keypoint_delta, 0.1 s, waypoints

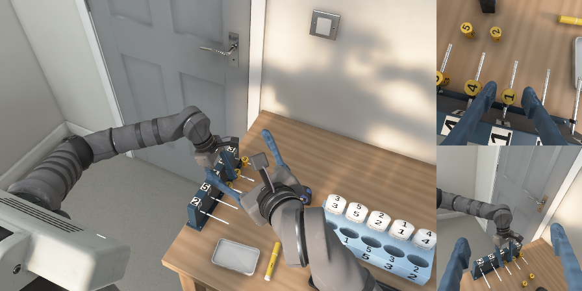R 25 579 490, -34 32 88, 80 -39 45, 124. L -1 968 723, 39 91 -16, -39 1 -92, 40. Camera 1822, -3 74 67, 100 3 0

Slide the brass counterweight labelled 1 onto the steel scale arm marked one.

R500500500 L492441493494499487503501508
